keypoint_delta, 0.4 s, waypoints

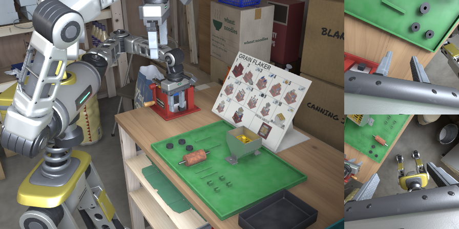R -50 311 968, 0 100 0, -18 0 -98, 110. L -14 675 1316, 0 100 0, -76 0 -65, 42. Base. Camera 817, -2 48 88, 100 5 0

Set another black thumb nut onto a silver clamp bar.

R500500500500500500500500500 L514558435538500478459501521
